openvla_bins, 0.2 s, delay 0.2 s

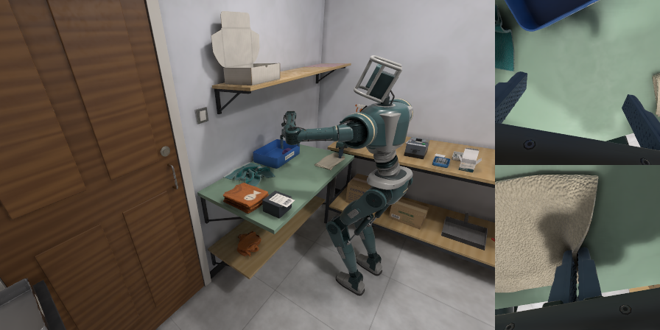R 703 -66 1839, 2 92 40, 68 -30 66, 5. L 295 -131 1668, 7 90 43, 97 -15 17, 110. Base. Camera 806, -7 -90 -43

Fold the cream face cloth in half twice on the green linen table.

113 116 108 136 131 121 0 128 128 128 128 128 128 255 128 128 128
